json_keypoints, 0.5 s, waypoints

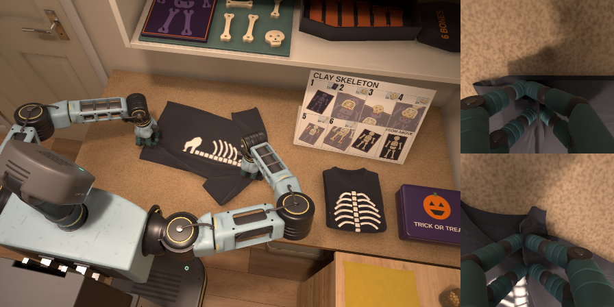R 429 -356 26, 0 0 -100, -99 15 0, 0, tips 18 -21 129, 19 -5 127, -19 -3 128, -19 -18 130. L 491 47 26, -1 0 -100, 99 -15 -1, 0, tips 19 -7 125, 19 -16 128, -19 -7 133, -19 10 133. Base. Camera -107 -388 1164, 47 9 -88, 19 -98 0
{"right": {"points": [429.9, -356.5, 146.2, 439.4, -357.6, 26.1, 419.6, -354.7, 26.2], "thumb": [18.5, -20.9, 129.1], "index": [18.6, -4.9, 126.6], "middle": [-18.6, -3.1, 128.4], "ring": [-18.6, -18.2, 129.8]}, "left": {"points": [492.2, 46.6, 145.5, 501.3, 45.3, 25.4, 481.5, 48.4, 25.6], "thumb": [18.8, -6.7, 125.3], "index": [18.6, -15.9, 128.0], "middle": [-18.6, -6.6, 133.2], "ring": [-18.6, 9.9, 132.9]}, "base": [0.0, 0.0, 0.000]}

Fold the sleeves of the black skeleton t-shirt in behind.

{"right": {"points": [431.1, -356.7, 143.1, 441.1, -358.0, 23.1, 421.4, -355.0, 23.1], "thumb": [18.5, -11.9, 126.1], "index": [18.6, -7.9, 121.6], "middle": [-18.6, -9.1, 121.4], "ring": [-18.6, 0.8, 121.8]}, "left": {"points": [494.1, 46.4, 142.6, 503.7, 45.1, 22.6, 484.0, 48.2, 22.6], "thumb": [18.8, 1.3, 126.2], "index": [18.6, -3.9, 123.0], "middle": [-18.6, 11.4, 119.1], "ring": [-18.6, -9.1, 119.9]}}
